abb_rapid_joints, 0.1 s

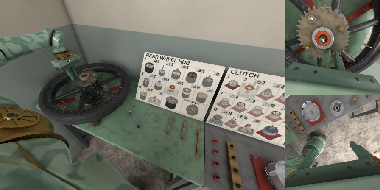R joints 30 137 -22 114 160 -93 29, 313 -477 341, 1 1 -100, 1 -100 -1, 110. L joints 50 97 -48 79 -115 102 -125, 346 666 164, 0 1 -100, -97 -23 0, 13. Torso joints 293. Base. Head 35 45. Camera 151 47 531, 58 41 -71, 57 -82 0
T_ROB_R: MoveAbsJ [29.8,136.9,-22.2,113.8,160.4,-93.3,28.8], vmax, fine, tool0;
T_ROB_R: g_MoveTo 110.0;
T_ROB_L: MoveAbsJ [50.2,97.2,-48.3,78.7,-115.2,101.6,-125.1], vmax, fine, tool0;
T_ROB_L: g_MoveTo 13.0;
Set_torso [293.0];
Set_base [0.0,0.0,0.0];
Set_head [34.9,45.0];

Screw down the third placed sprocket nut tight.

T_ROB_L: MoveAbsJ [50.1,97.1,-48.1,78.6,-115.4,101.8,-125.7], vmax, fine, tool0;
T_ROB_L: g_MoveTo 28.0;
Set_head [34.8,45.0];
